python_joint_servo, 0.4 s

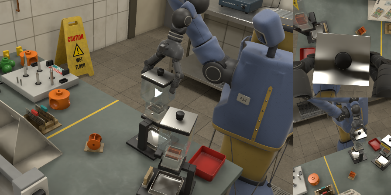R joints -4 140 40 124 -69 36 -105, 589 -309 317, 35 -6 -94, -13 -99 1, 105, tips 0 -64 177, 15 63 178, -15 63 178. Torso joints 377. Base. Camera 1635 218 975, -74 -41 -53, -53 85 8
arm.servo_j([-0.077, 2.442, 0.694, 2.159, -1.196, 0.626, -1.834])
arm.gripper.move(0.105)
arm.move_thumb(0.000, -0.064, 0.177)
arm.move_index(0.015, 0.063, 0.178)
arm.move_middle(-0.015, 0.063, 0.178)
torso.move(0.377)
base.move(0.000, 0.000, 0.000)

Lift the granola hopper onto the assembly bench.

arm.servo_j([-0.063, 2.489, 0.683, 2.061, -1.217, 0.687, -1.907])
arm.gripper.move(0.090)
arm.move_thumb(0.000, -0.049, 0.177)
arm.move_index(0.015, 0.050, 0.178)
arm.move_middle(-0.015, 0.050, 0.178)
